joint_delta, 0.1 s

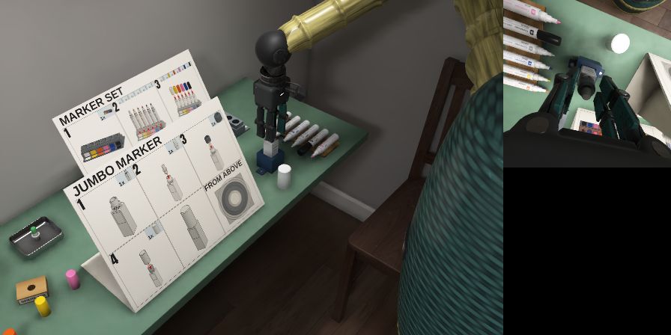R joints 139 74 23 122 -89 -68 60, 564 -456 126, 0 0 -100, 33 94 0, 36. Torso joints 690. Camera 249 576 933, 25 -71 -66, -94 -34 0

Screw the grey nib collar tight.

R502499499499503500249500
